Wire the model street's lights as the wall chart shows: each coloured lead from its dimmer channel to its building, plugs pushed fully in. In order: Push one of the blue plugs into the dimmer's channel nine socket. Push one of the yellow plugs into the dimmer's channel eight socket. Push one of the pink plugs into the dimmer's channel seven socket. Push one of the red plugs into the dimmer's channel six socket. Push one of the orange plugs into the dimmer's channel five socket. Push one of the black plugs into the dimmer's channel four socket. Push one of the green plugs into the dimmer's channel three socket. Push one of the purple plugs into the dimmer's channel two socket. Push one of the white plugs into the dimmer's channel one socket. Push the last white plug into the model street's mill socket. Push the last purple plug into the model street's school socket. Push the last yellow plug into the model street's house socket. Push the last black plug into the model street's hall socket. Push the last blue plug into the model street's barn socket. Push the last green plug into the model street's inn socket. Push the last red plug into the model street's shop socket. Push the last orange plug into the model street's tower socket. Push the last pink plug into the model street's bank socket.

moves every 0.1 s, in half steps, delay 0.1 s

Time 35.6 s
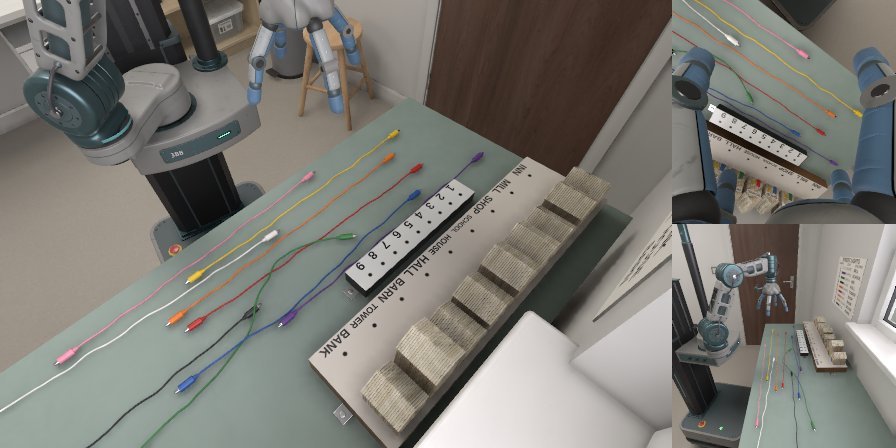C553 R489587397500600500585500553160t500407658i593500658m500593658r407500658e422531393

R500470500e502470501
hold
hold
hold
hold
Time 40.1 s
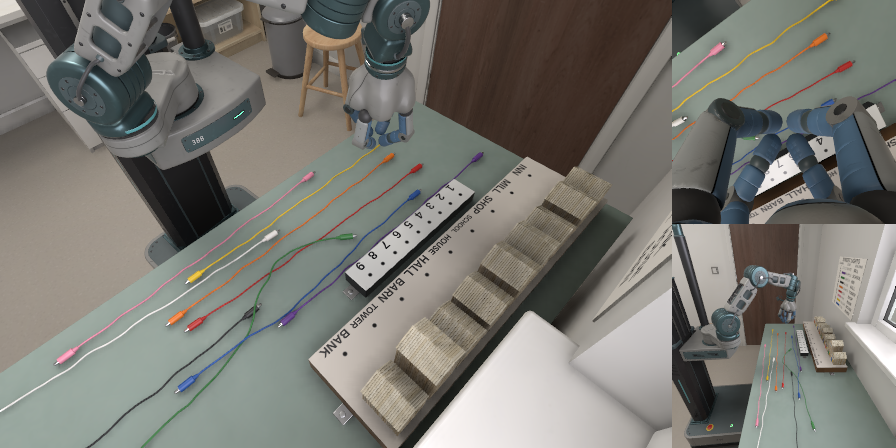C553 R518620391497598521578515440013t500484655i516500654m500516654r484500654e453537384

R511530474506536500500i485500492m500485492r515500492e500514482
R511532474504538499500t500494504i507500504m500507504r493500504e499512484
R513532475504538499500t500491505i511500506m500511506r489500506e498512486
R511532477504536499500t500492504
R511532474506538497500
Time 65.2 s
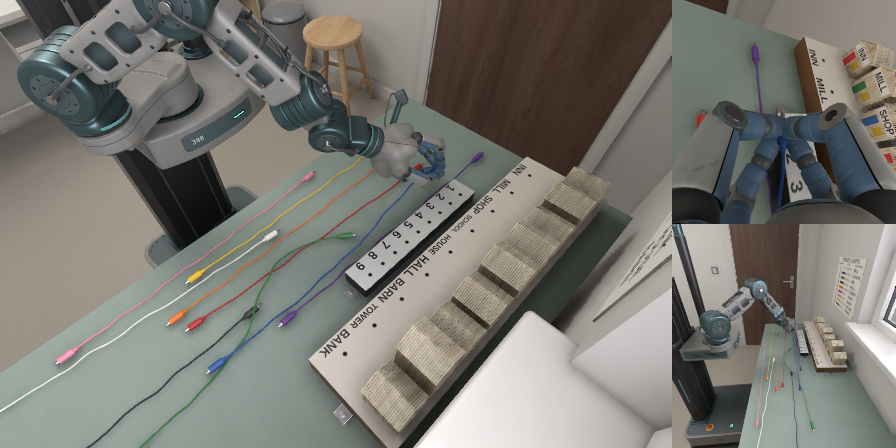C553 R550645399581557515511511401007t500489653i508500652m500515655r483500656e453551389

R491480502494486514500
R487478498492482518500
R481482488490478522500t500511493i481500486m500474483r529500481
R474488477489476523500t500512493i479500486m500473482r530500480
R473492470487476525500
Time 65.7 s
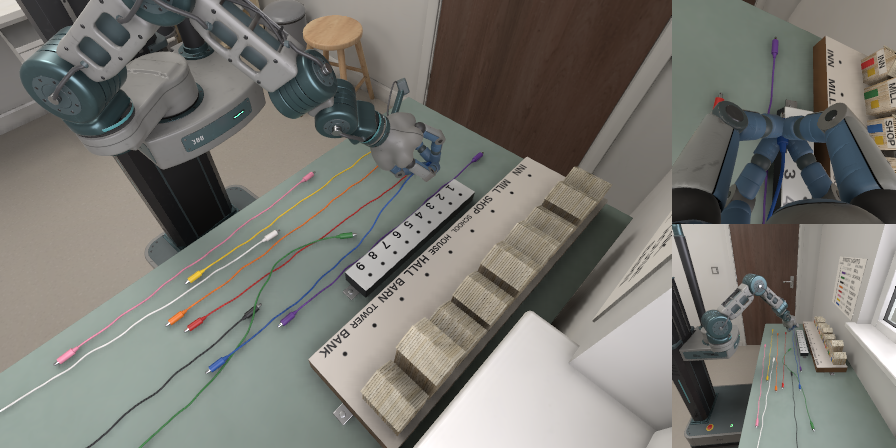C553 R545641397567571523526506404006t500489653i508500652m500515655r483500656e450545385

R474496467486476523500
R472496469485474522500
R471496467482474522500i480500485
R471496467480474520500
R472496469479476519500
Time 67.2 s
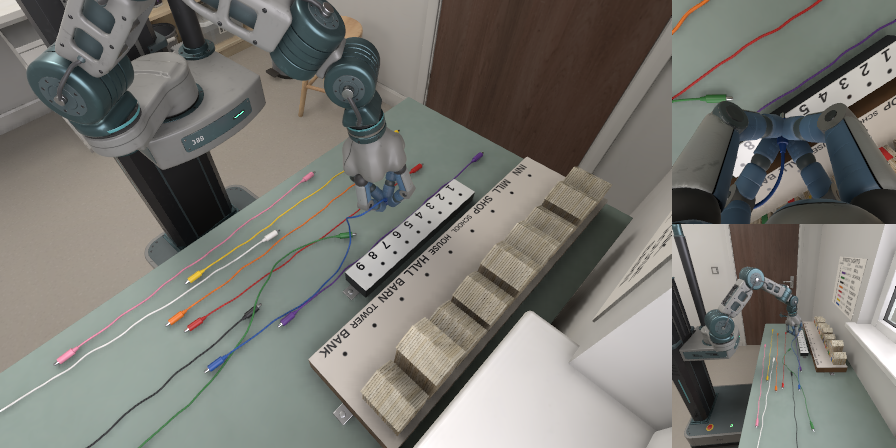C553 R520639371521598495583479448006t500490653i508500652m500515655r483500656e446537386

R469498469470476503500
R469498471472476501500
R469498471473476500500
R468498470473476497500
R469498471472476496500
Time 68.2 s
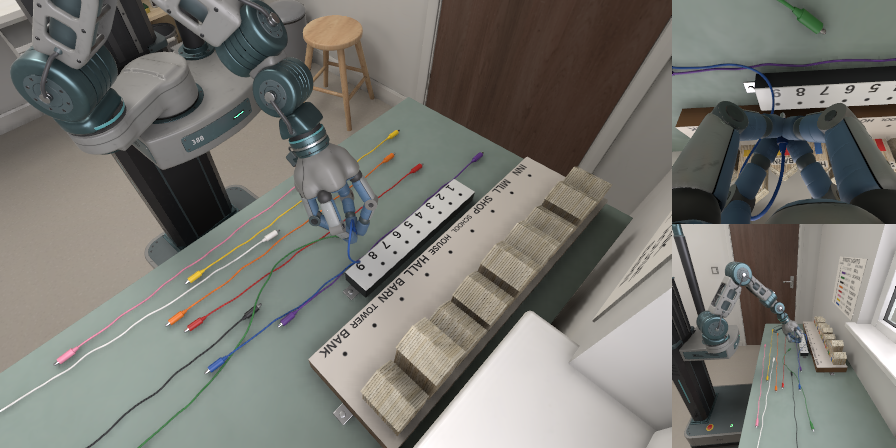C553 R506640352537584461592461503006t500490653i508500652m500515655r483500656e434533391

R528534462
R524526473
R517518483
R512514487
R509508489
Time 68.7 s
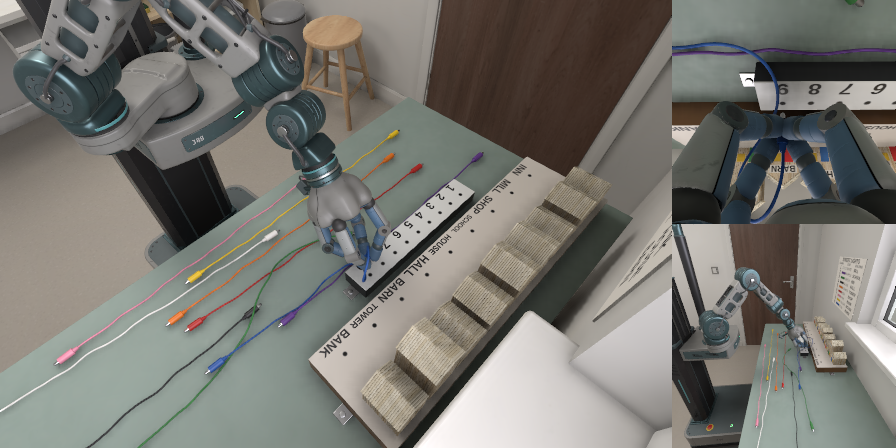C553 R511647345538584461592461505006t500490653i508500652m500515655r483500656e442539386

R507506493
hold
hold
hold
hold
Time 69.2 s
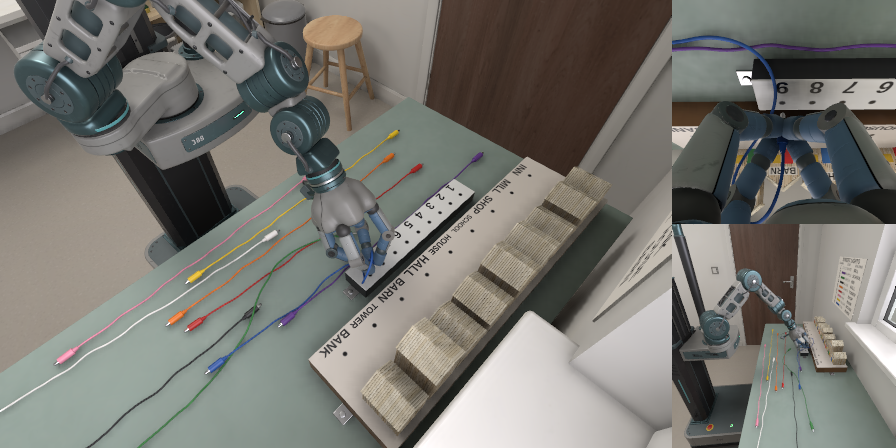C553 R512647344538584461592461505006t500490653i508500652m500515655r483500656e443540386

hold
hold
hold
hold
hold
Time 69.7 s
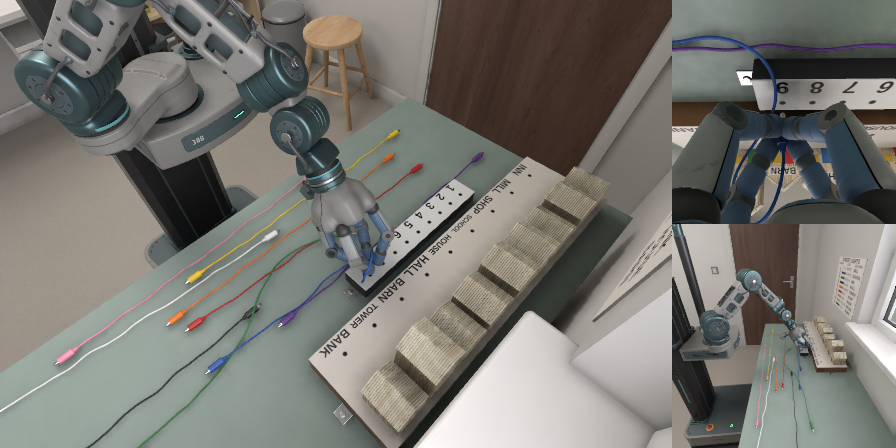C553 R512647344538584461592461505006t500490653i508500652m500515655r483500656e443540386

hold
hold
hold
hold
R500510500499500499500
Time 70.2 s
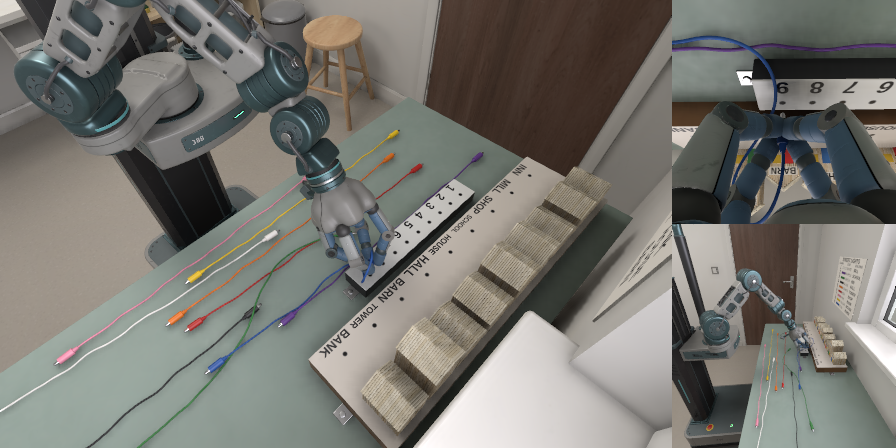C553 R512647344538584461592461505006t500490653i508500652m500515655r483500656e443540386

R501518499
R500518500497500500500e505516503
R500514500
R500512500
R500514500
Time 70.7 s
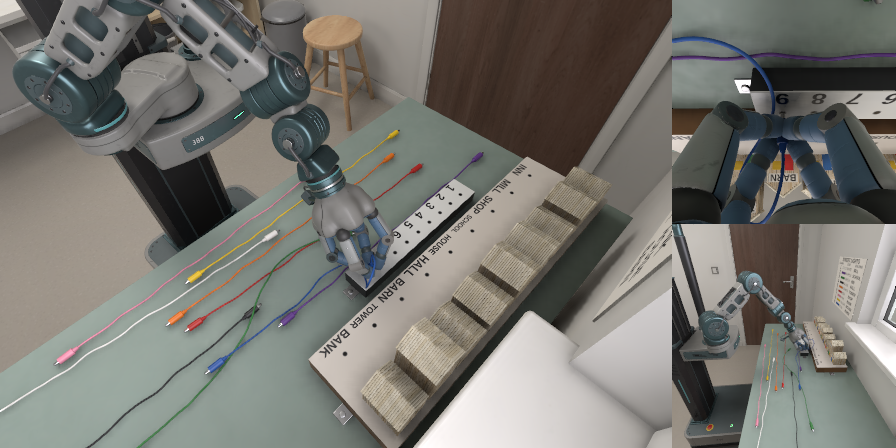C553 R513651344539583459591460505006t500490653i508500652m500515655r483500656e444543386

R500518500
R500520500
R501522499
R499526499
R501520499
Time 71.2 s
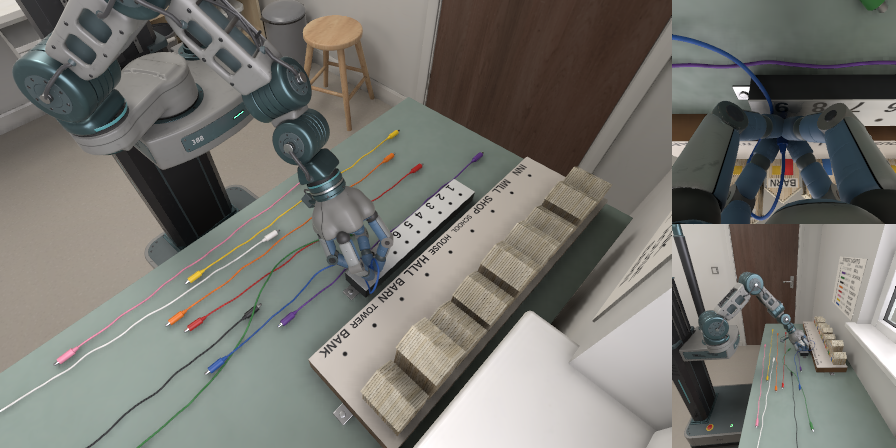C553 R513653344539582459591459505006t500490653i507500652m500514655r483500656e445544386

hold
R501514499
R501508499
R501502499
R501498499
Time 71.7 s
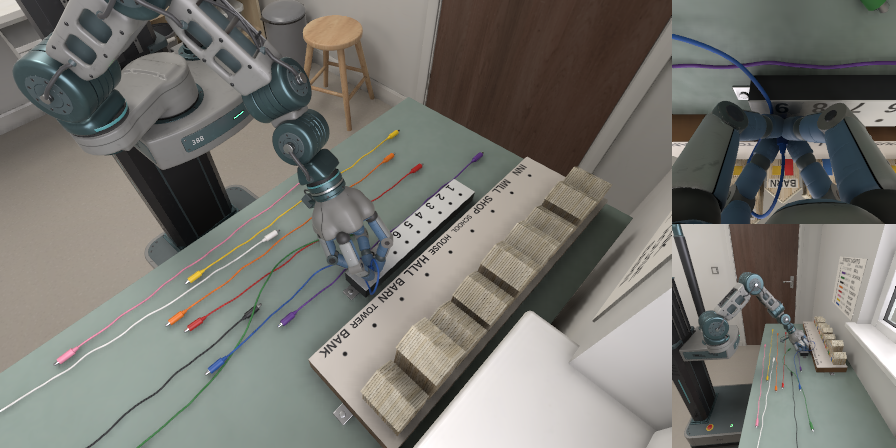C553 R512653344539583459591460505006t500490653i508500652m500514655r483500656e445544386

R501498499
R501498499
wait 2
Rt500510494i482500488m500475484r528500483
Rt500501499i495500496m500488493r515500492
R501498499t500491503i510500503m500503500r499500499
Rt500488504i515500505m500509502r494500501
Rt500490504m500509502r493500501
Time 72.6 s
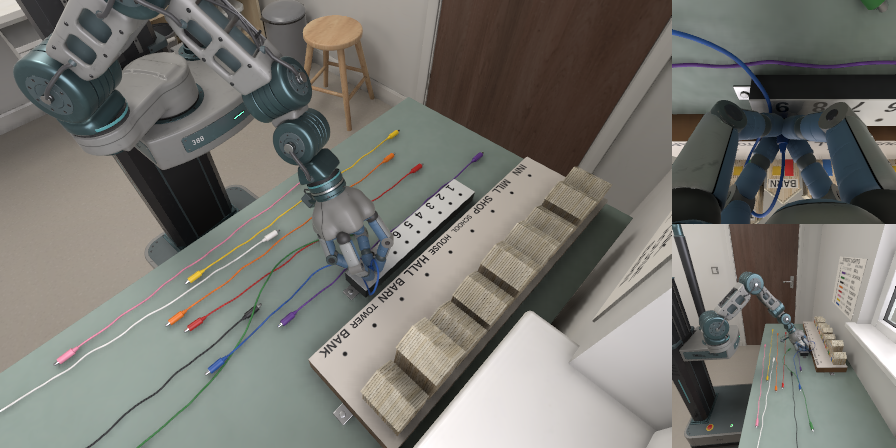C553 R513653344538583459592460505013t500485654i512500653m500517656r482500656e445543386

Rt500492503
Rt500492503i506500502m500502501r498500501
Rt500492503i506500502
Rt500492503i506500502
R496506501t500492503i507500503
R496504501t500491503
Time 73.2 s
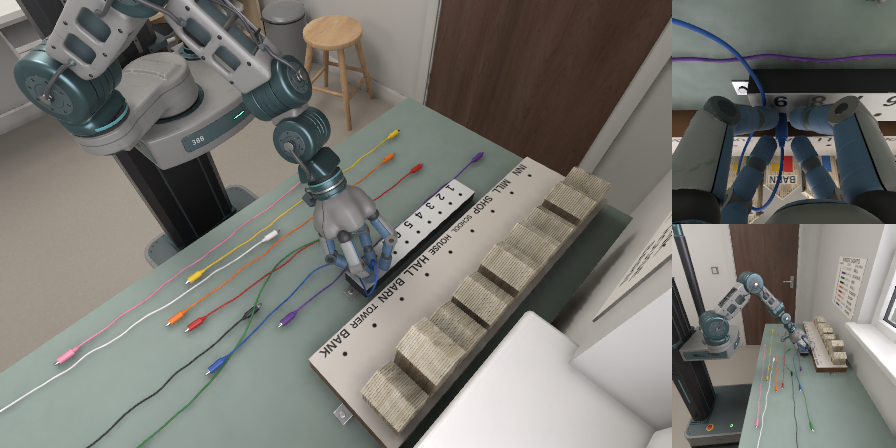C553 R513652344539582459591460505026t500479656i521500656m500524658r476500658e445543386

R496502501i507500503
R497498500t500492503
R497490500
R496480504
R490470509t500501500i498500499
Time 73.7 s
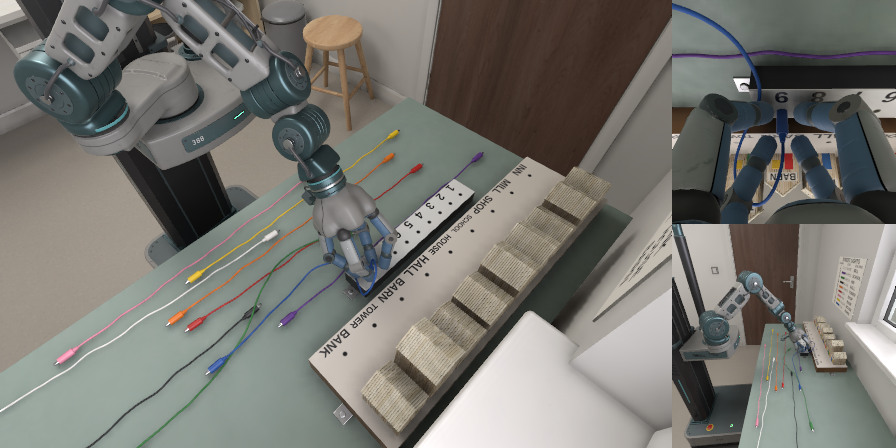C553 R513650344538583459592460505034t500471659i527500659m500524658r476500658e443541386

R485458516t500505499i496500499
R477450523t500506498
R474452528503506503500t500506498i494500498m500496499r504500499
R470464532508516506500t500508496i489500495m500490496r511500496
R474474540511524509500t500504498i495500498m500496498r504500498
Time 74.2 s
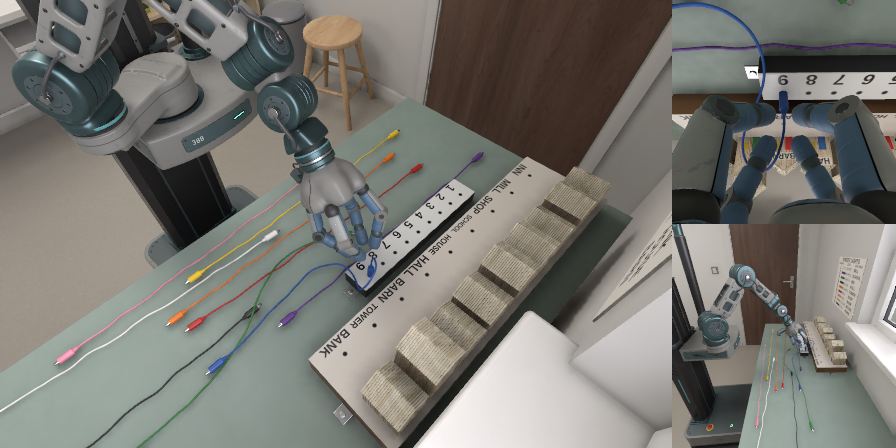C553 R507638350536584459592461502025t500477657i522500657m500522657r478500657e434533391

R479478551513528512500t500506498i492500497m500492497r508500497
R490484560516532512500t500507497i489500495m500490495r510500495
R506492567518534511500m500490495r510500495
R519498572519534510500t500494503i508500504m500508504r492500504
R521500575519534510500e534516518
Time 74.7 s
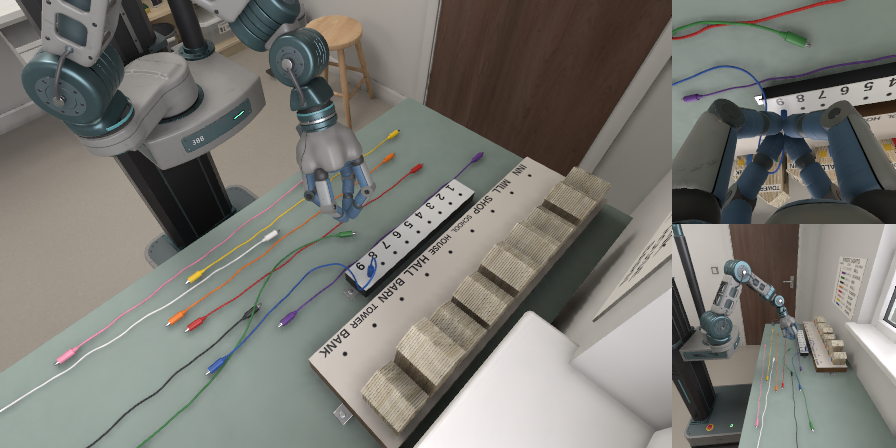C553 R504634365518592465591471471006t500486653i511500653m500512653r489500653e438531396

R521500575518534508500t500494503
R520500573518532505500
R523502571520532504500
R520502571520534504500
R520500571521532503500
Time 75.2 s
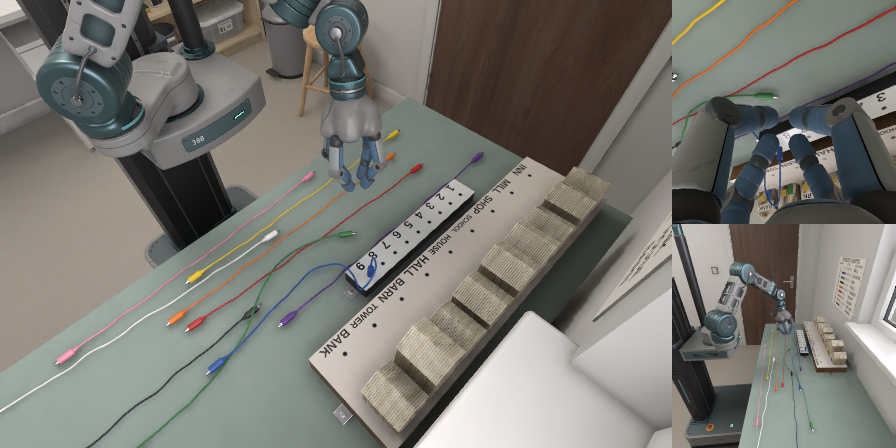C553 R509634385503597478579484440023t500479657i520500657m500521657r480500658e446534400

R520500571521532500500
R520500571520532498500
R519500572520532498500
R519500572521532497500
R520500571522532494500
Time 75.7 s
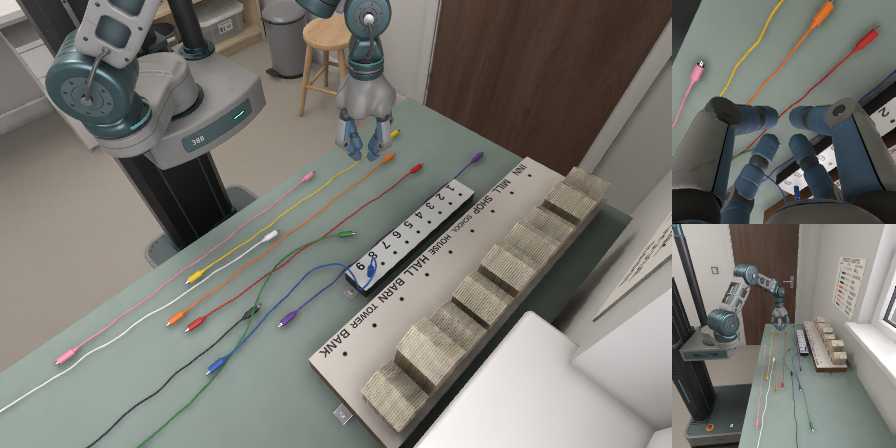C553 R514634405499600495557496418023t500479657i520500657m500521657r479500658e451537401

R520500571522532494500
R519500572520532493500
R519502572519534491500e497506508
R516502572520534490500e495508510
R518508565519532488500
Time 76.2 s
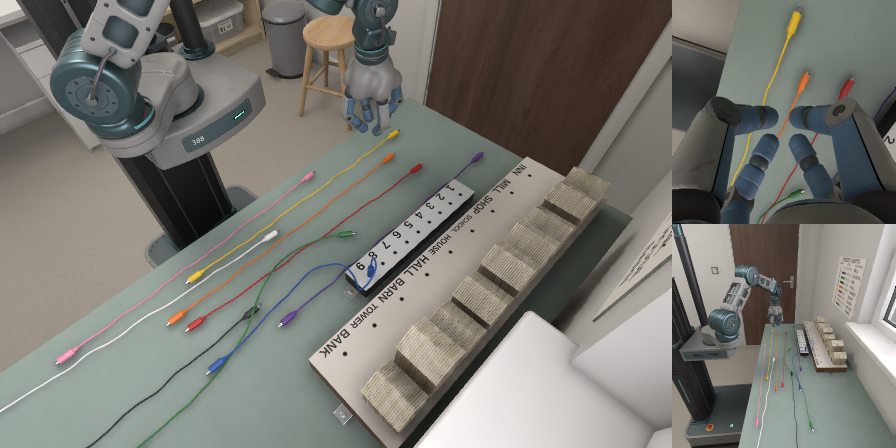C553 R519634425507599512529509405023t500479657i520500657m500521657r479500658e452538403

R518522553519532488500
R515536538516530488500
R510542520512524489500
R508538509510518491500
R505532503507512493500
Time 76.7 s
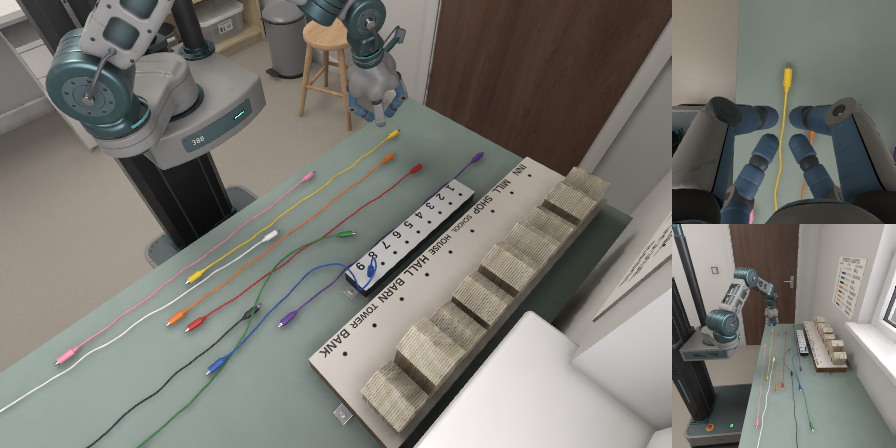C553 R523642436520596521504521402023t500479657i520500658m500521657r479500658e453541405

R504522502505510493500
R503516503503508495500
R500510503
hold
R501500499
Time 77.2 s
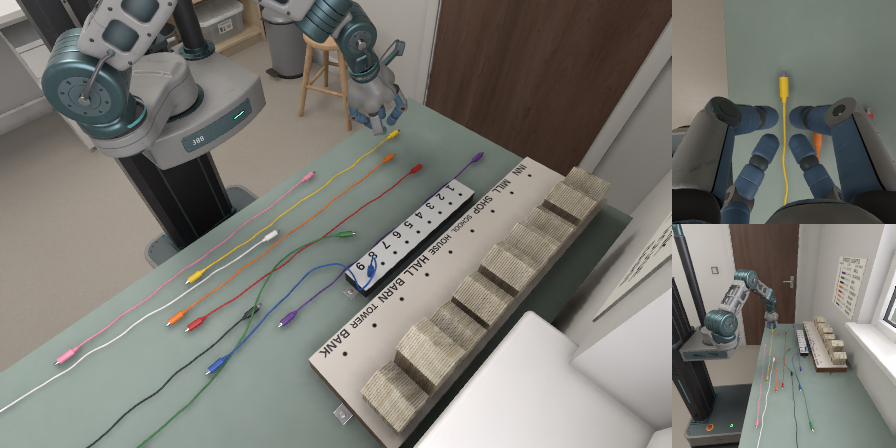C553 R524647437525594523498524403023t500479657i520500658m500521657r479500658e453542406

hold
hold
R509510510
R520520520
R532530527
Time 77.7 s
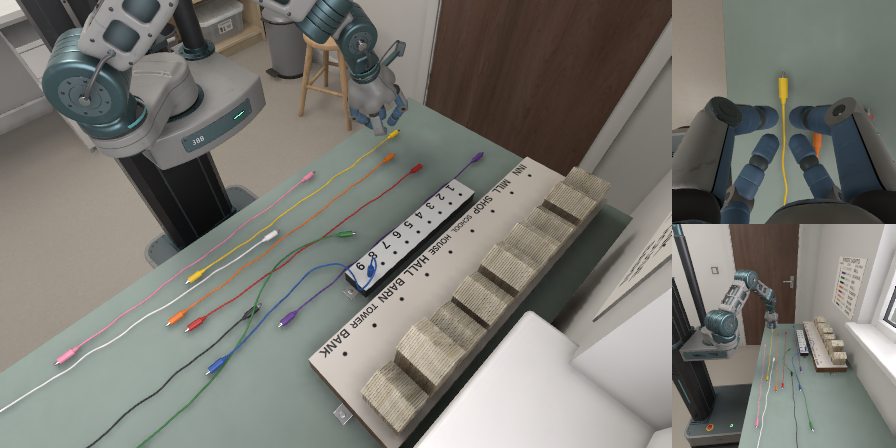C553 R526648438525594523499524403023t500479657i520500658m500521657r479500658e455544407

R535536530500498500500
R530534527e530536516
R521528521
R511520512
R505518506
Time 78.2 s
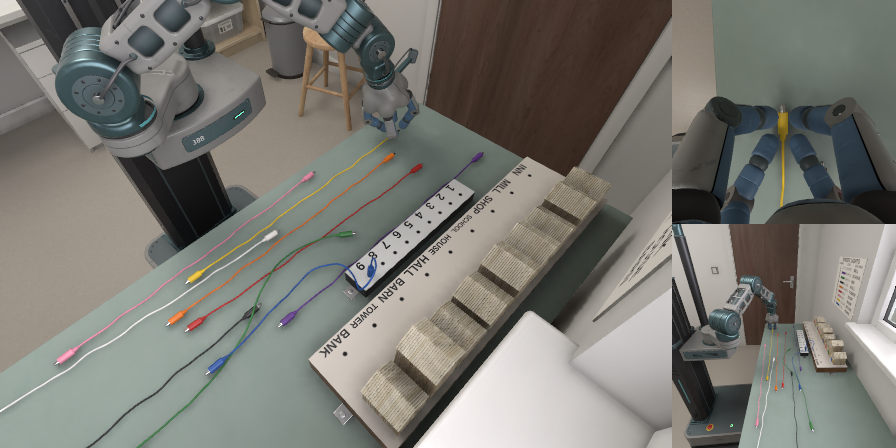C553 R533656445525594523500524403023t500479657i520500658m500521657r479500658e464552411

R503514500
R501510501
hold
hold
Rt500504500i495500500m500495500r505500500
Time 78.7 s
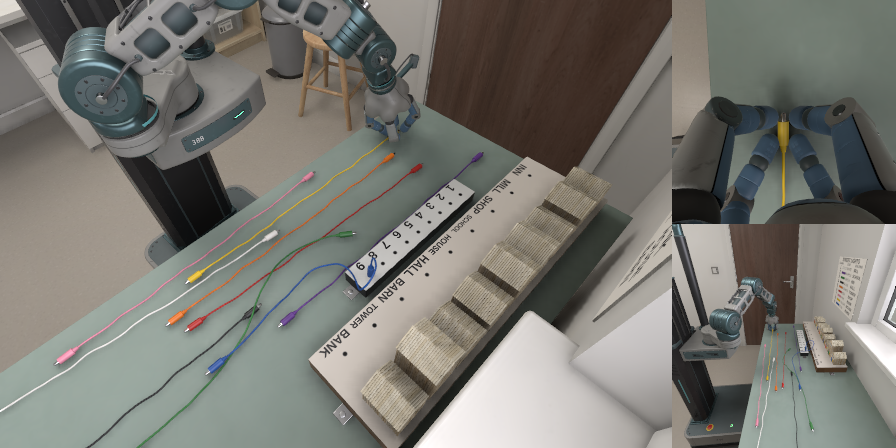C553 R534659446525594523499524403023t500479657i520500658m500521657r479500658e465553411

hold
Rt500505500i495500500m500495500r506500500
Rt500505500i495500500m500495500r506500500
Rt500505500i495500500m500494500r506500500
Rt500505500i495500500m500493499r507500499
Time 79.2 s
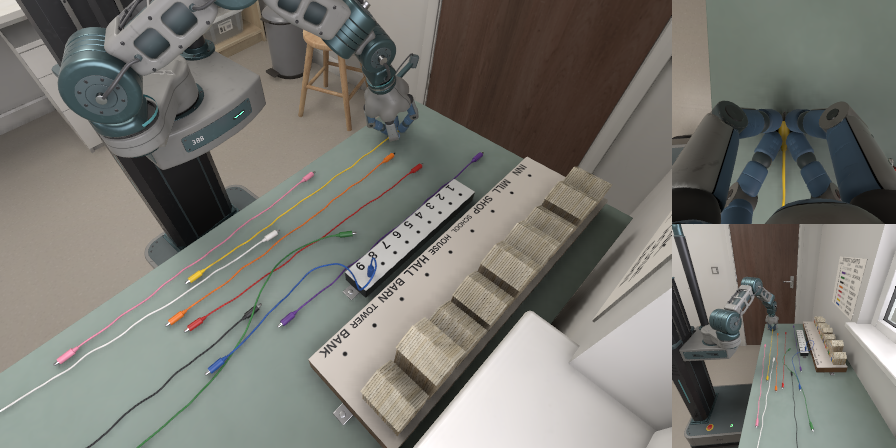C553 R534659446525594523499524403011t500486657i514500658m500516658r485500659e465553411

R500502500t500505500i495500500m500492499r508500499
Rt500505500i494500500m500491498r509500498
Rt500506500i494500499m500491498
Rt500505498i492500496m500489495r511500495
Rt500506496i491500495m500487494r513500494
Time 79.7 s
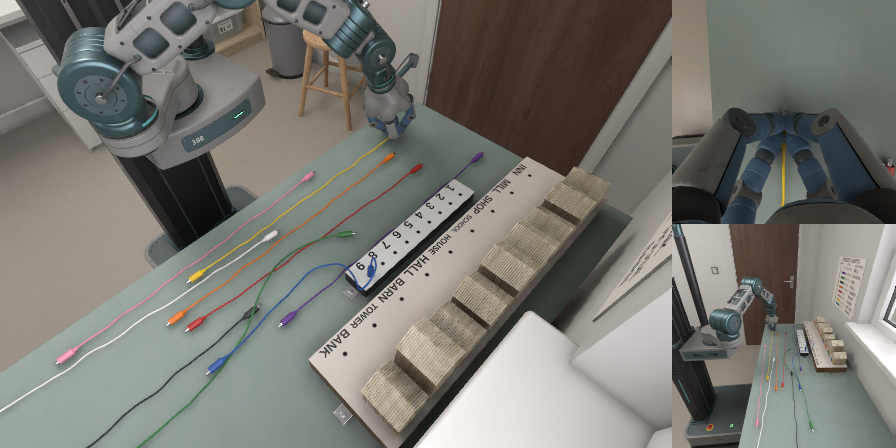C553 R534659446525594523499524403006t500490659i511500660m500514661r486500661e464553411

Rt500506496i490500495
Rt500506497i491500496
Ri492500496
Rt500505498
Rt500505497
hold
R501500501i493500496
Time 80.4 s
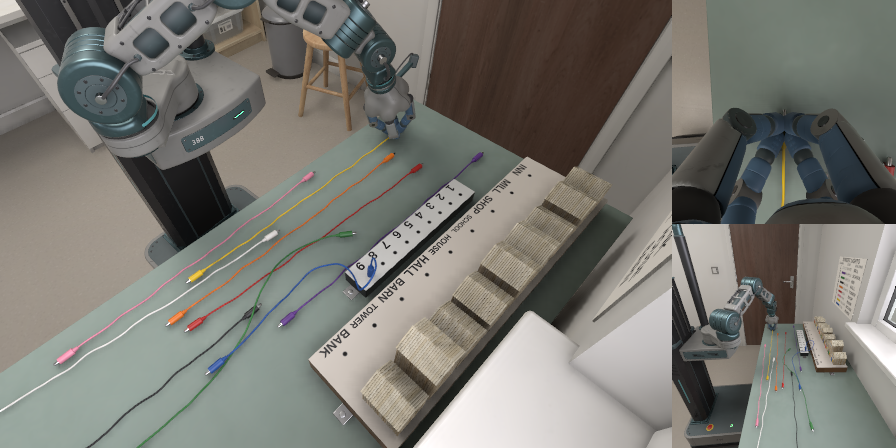C553 R534659446525594523499524403005t500490658i510500659m500514660r487500660e464553411

R501492501t500504497
R500484500
R500476500t500504498
R500472500i494500496
R500472500
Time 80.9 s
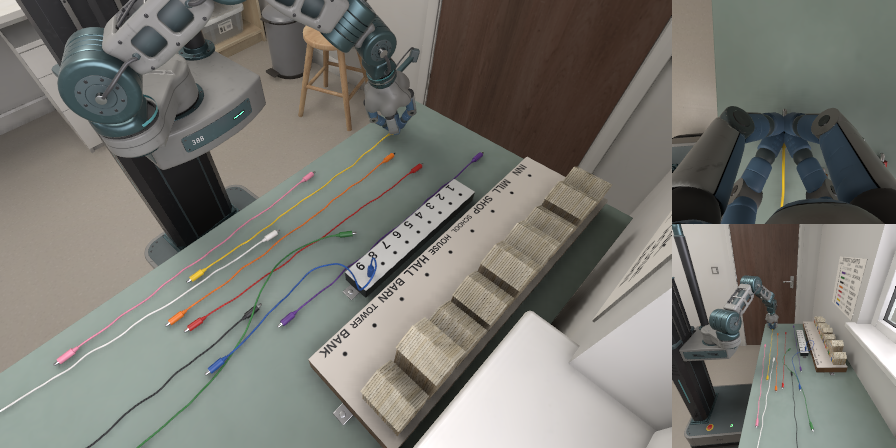C553 R534654446525594523499524403005t500489658i510500658m500513660r488500660e463551411

R500482500t500504498
Ri494500497
Rt500503498
hold
R500496500
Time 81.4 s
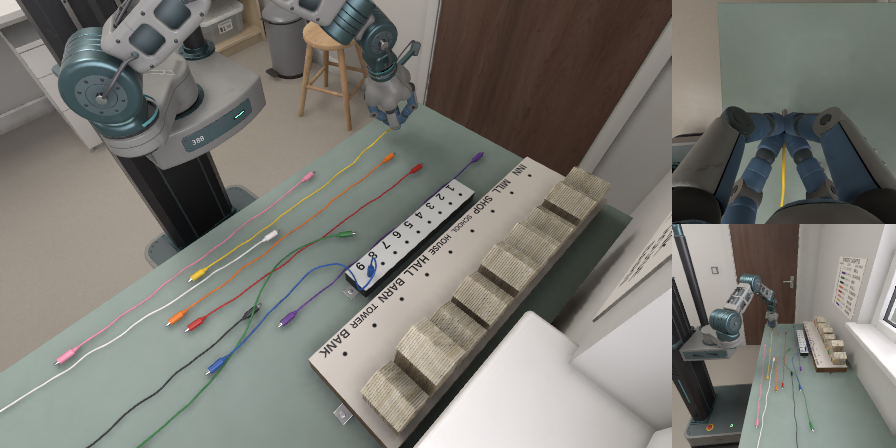C553 R534652446525594523499524403005t500489658i510500658m500513660r488500660e462549410

R500482500497500497500
R499466496496502493500i495500497
R497462473493504490500t500503498
R499466448491504487500
R500476422488504487500
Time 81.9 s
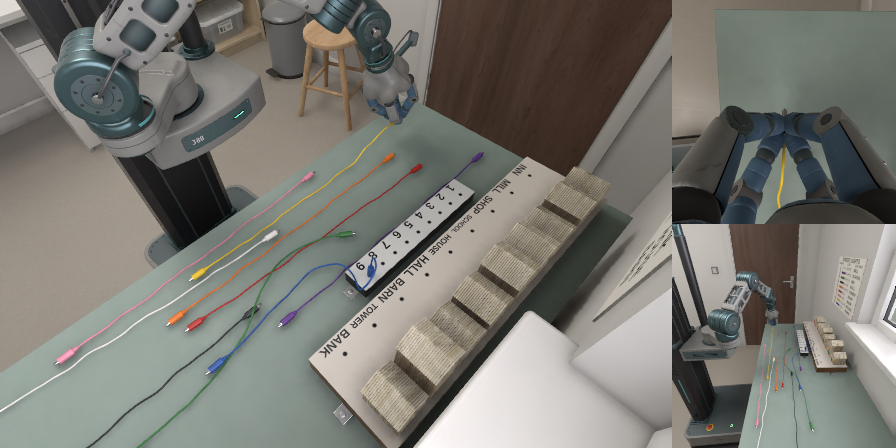C553 R534644440532593518499520402005t500489657i511500658m500513660r488500660e456544409

R498486408487506485500
R499490399488506484500t500502499
R497490398488506484500
R497490398487506485500e466496474
R503492404487506485500
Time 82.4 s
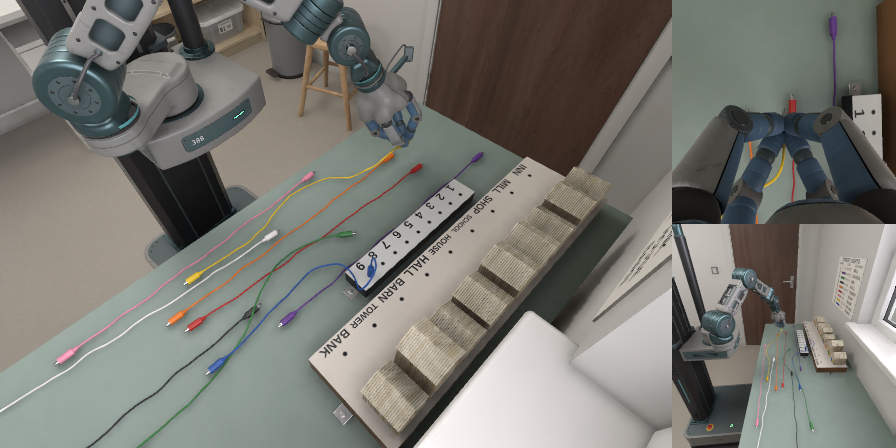C553 R534641413546588506496509400005t500489657i511500658m500513660r488500660e446540402

R520492418484506482500
R542496439483506481500i496500498
R566502484483506481500
R581508522485506484500
R572520530489506488500
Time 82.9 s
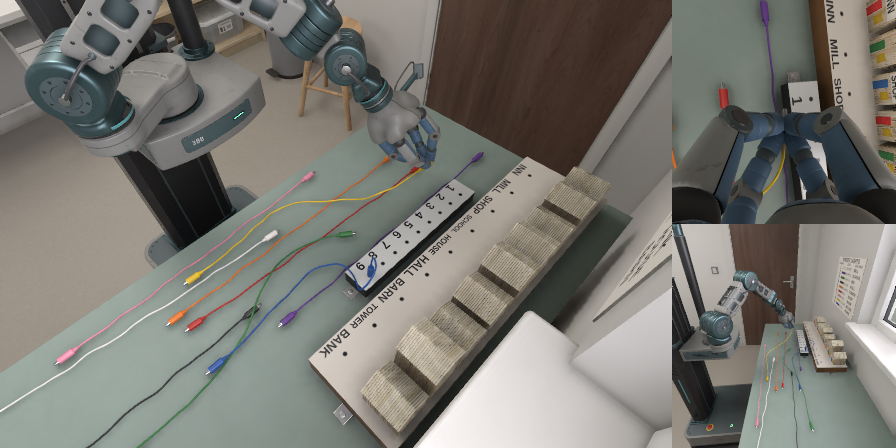C553 R547640402560580491491496400005t500489657i511500658m500513660r488500660e452545403

R553530514493504493500
R531530499496502496500
R519530494
R512528489
R509526489
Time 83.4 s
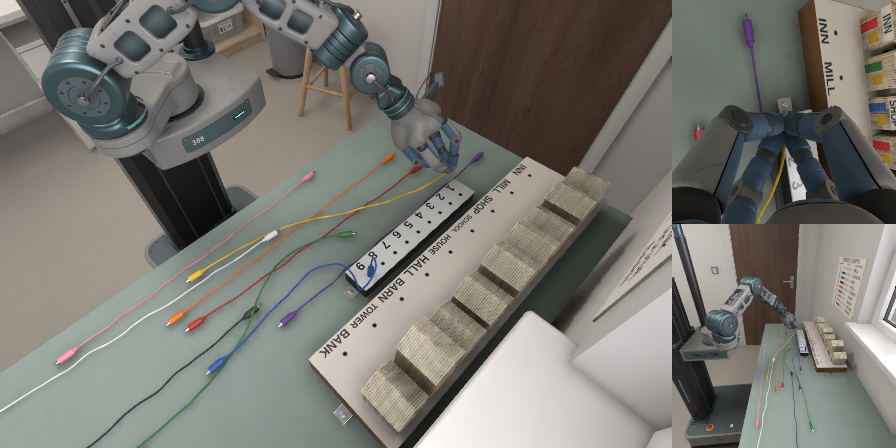C553 R556648402562577487489492401005t500489657i511500658m500513660r488500660e460552405

R507518493501498499500
R504514496503498497500e499514493
R502510496502498496500
R500506497502498496500t500501499
R500504497502498496500t500498499i500500498m500493496r507500496
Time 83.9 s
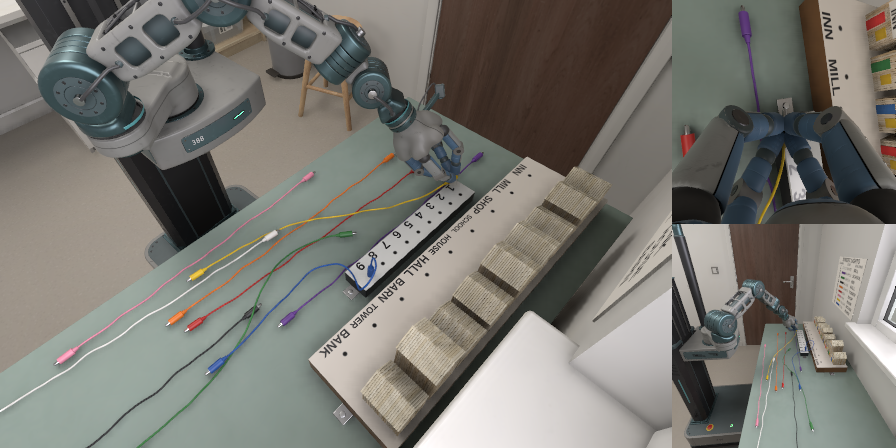C553 R557652400564576489490494401005t500489657i511500658m500513660r488500660e461555403

R500506497503496497500t500491500i508500500m500501497r499500497
R502506496504496496500t500488500i513500500m500506497r494500497
R500508494505496493500m500506498r493500498
R497508494508492488500t500496500i506500500m500506499r492500499
R496508496512488484500t500500501i501500500m500505500r494500500
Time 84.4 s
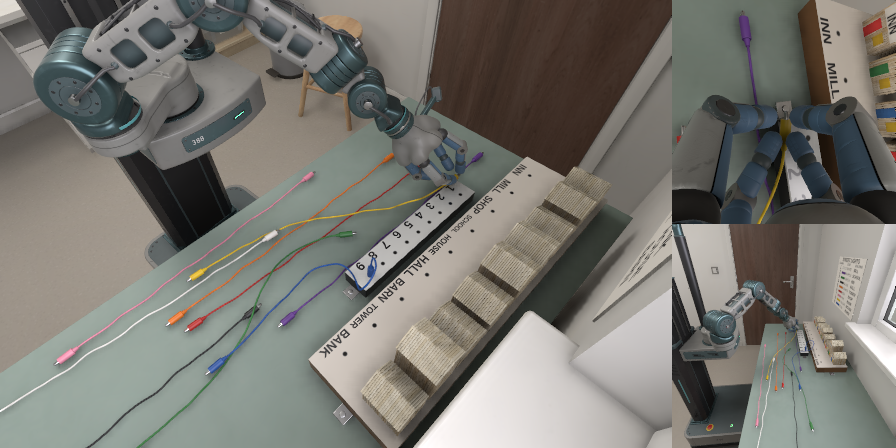C553 R558652400570572495495499400022t500477657i523500657m500517656r482500657e460557400

R495510491514484480500t500502500i499500500r498500500
R495512491515482478500t500502500i498500500m500504501r501500501
R496512493517482477500t500502500
R497508494517484474500i498500500m500501501
R496508493517484477500t500501500m500499501
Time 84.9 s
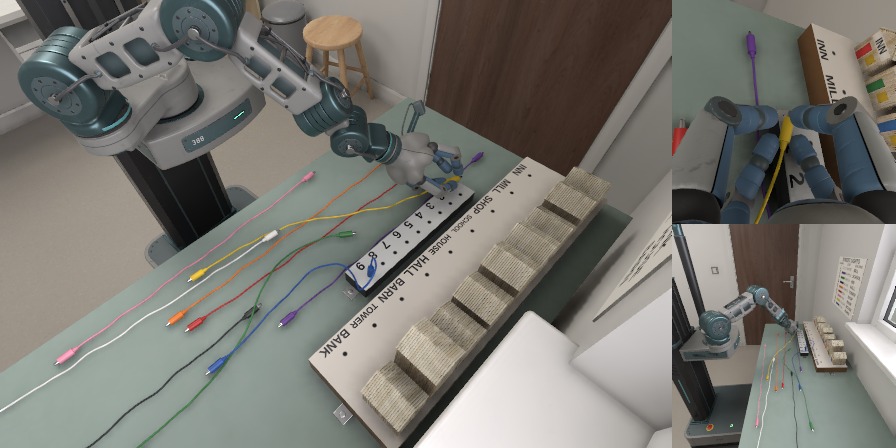C553 R557654399582555515510511401023t500479657i521500657m500521657r480500658e457563389

R496508493515486481500t500501500
R499508496509490489500
Rt500505500i495500500m500502501
Rt500503499i495500498m500497499r506500498
Rt500508496i486500493m500487494r516500492
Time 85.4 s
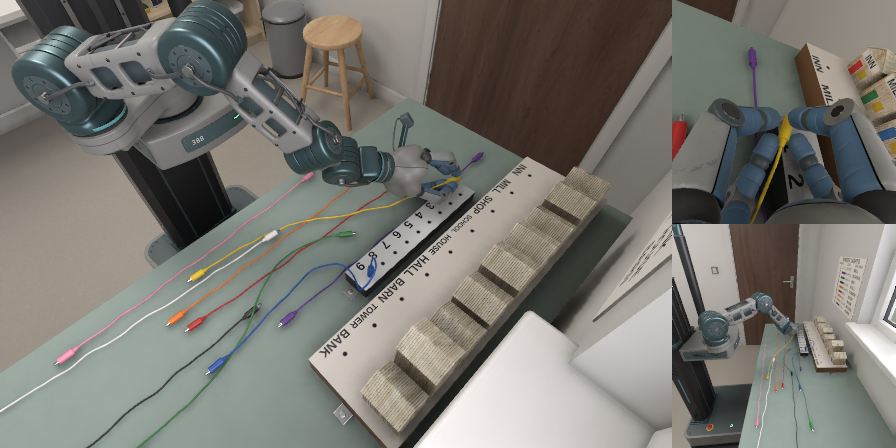C553 R557654398586546524518516403017t500483657i517500657m500519657r480500658e457569383

Rt500514491i477500485m500476486r527500484
R501502501500500500500t500514492i479500487m500475486r528500484
R500498500t500513492i479500486m500476485r528500482
R499496501t500514492i477500485m500474483r530500480
R499496501
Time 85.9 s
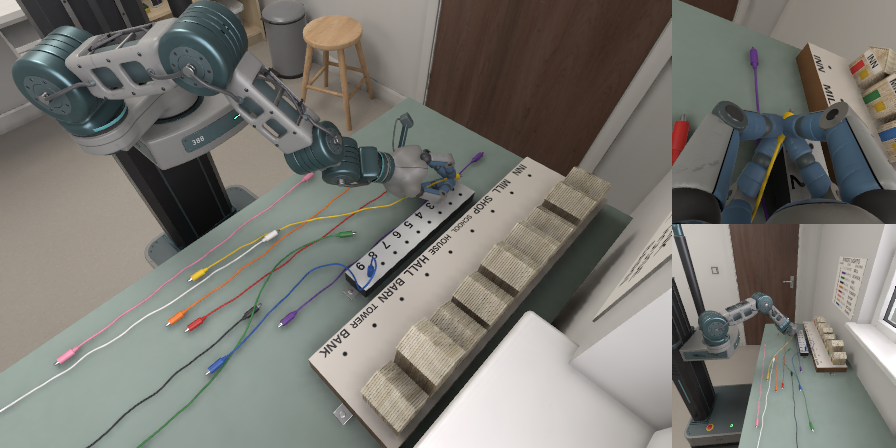C553 R557654398586546524518516403005t500489653i509500653m500513654r485500656e457569383

R500496503
R498494504
R497492505i478500484
R494486505498502504500
R494482508497504505500
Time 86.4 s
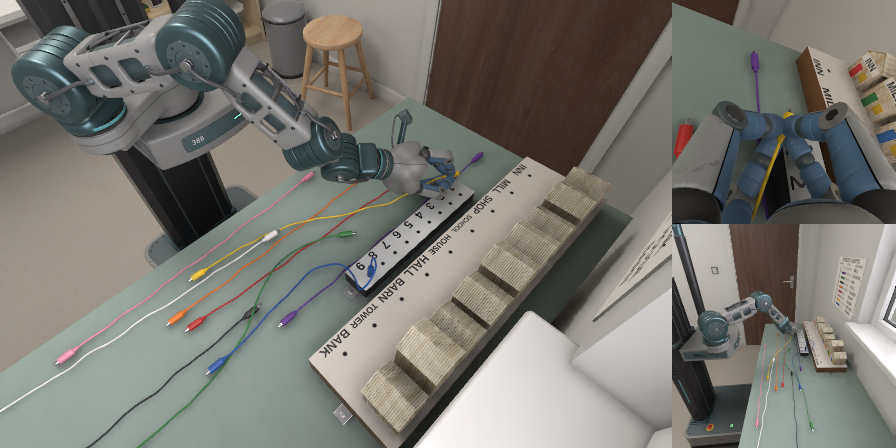C553 R556652399585547523518516403005t500489654i509500653m500513654r486500656e456567384

R492476512495506507500
R492474512494506511500e483462529
R492474512494506511500
R494478511492508509500
R497488505
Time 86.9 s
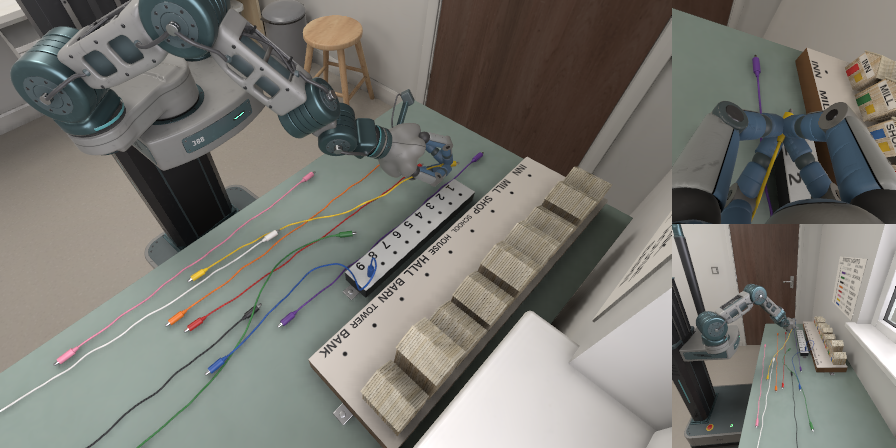C553 R554646402582555516511512401005t500489654i509500653m500513654r486500656e452557391

R500496503
hold
hold
R500494503500496506500
R497488503499490511500
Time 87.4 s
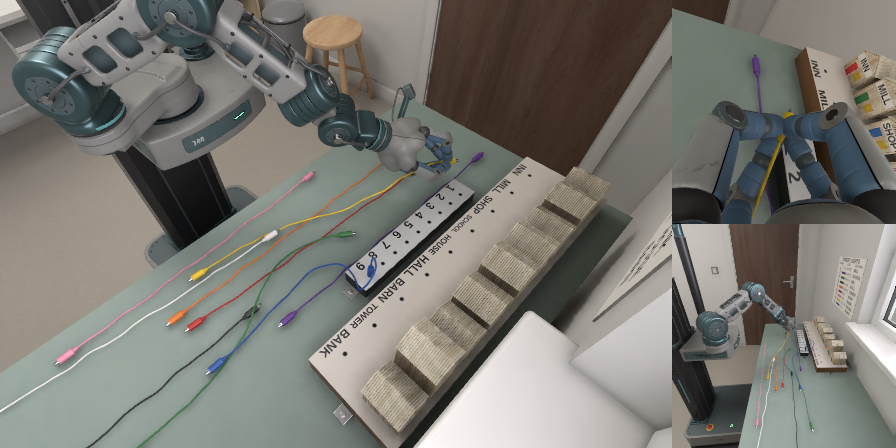C553 R554645403581557516511511401005t500489654i509500653m500513654r486500656e452556392

R493480504499484514500
R490478501496480517500
R485482492495478521500
R480488480494474524500
R476492473493472525500
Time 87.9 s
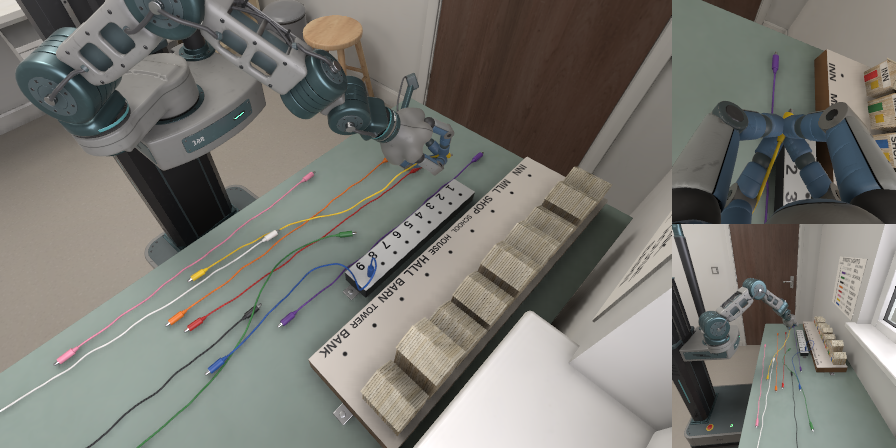C553 R550641402566570527527511404005t500489654i509500653m500513654r486500656e451551386

R476496470490472525500
R476496470489472523500
R476496470489472523500
R476496470487472522500
R478498472485474522500
